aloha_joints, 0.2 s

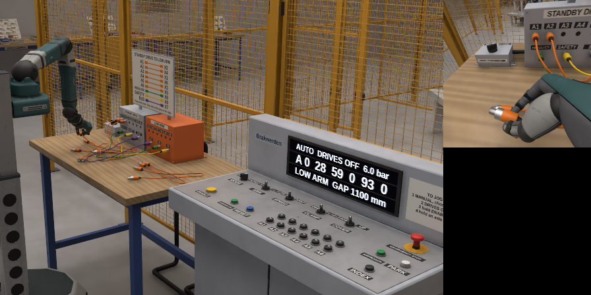R joints -35 69 112 -46 64, 473 339 921, 1 67 -74, 97 -20 -17, 6, tips 15 31 124, 16 60 125, 7 43 71. Torso joints 867. Base. Camera -905 -2778 1824, 58 76 -28, 80 -60 2
[-0.617, 1.197, 1.948, -0.807, 1.125, 0.06, 0.015, 0.031, 0.124, 0.016, 0.060, 0.125, 0.007, 0.043, 0.071, 0.867, 0.000, 0.000, 0.000]

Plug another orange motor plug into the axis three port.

[-0.538, 1.129, 1.954, -0.676, 1.412, 0.00, 0.017, 0.047, 0.119, 0.018, 0.045, 0.119, 0.007, 0.043, 0.068, 0.867, 0.000, 0.000, 0.000]
